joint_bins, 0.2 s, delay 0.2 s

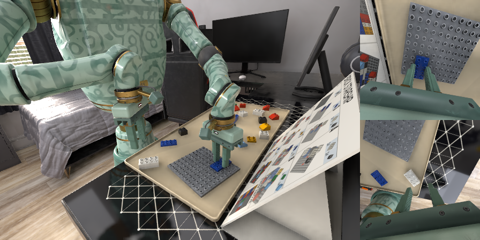R joints 50 38 -78 122 90 -114 82, 318 -133 120, 1 0 -100, 56 -83 0, 41. L joints 50 5 -66 60 73 -98 -17, 480 44 30, 0 0 -100, -99 10 0, 24. Torso joints 389. Base. Camera 730 -322 372, -69 59 -42, 67 74 -7

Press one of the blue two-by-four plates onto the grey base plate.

124 104 116 117 119 125 129 95 128 128 128 128 128 128 128 2 128 128 128 128
